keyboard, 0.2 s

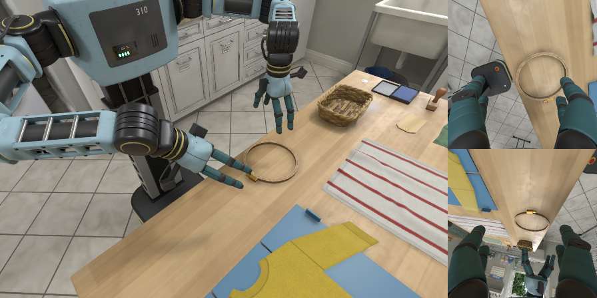R -20 415 359, 59 75 30, -63 20 75, 112, tips 19 -66 131, 19 67 131, -19 66 131, -19 -66 131. L 126 439 567, 0 100 0, 39 0 -92, 112, tips 18 67 131, 19 -66 131, -19 -67 131, -19 66 131. Camera 569, -3 71 70, 100 4 0

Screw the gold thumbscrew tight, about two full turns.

esc
